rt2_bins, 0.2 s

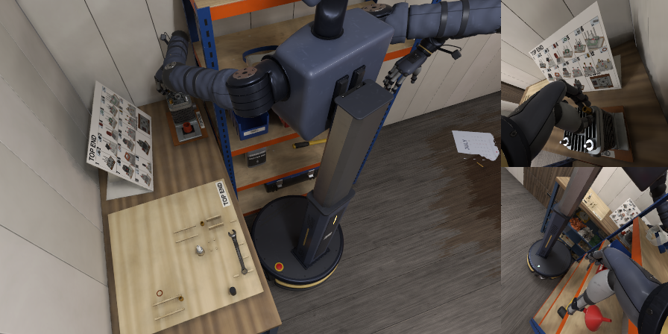R 17 -467 242, 0 0 -100, 13 99 0, 96, tips 15 -12 123, 21 106 124, 4 106 125, -13 107 122, -28 104 102. L 642 267 190, 0 0 -100, 12 -99 0, 18, tips 15 -30 124, 24 -62 125, 6 -63 125, -10 -41 66, -21 -39 59. Base. Camera -430 560 1135, 47 -30 -83, -59 -81 -4

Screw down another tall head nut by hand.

0 128 128 128 128 128 128 0 128 128 128 128 128 128 128 128 128 128 128 128 128 128 128 129 128 128 129 127 72 229 128 126 128 128 130 128 128 131 128 128 128 128 128 128 128 128 128 128
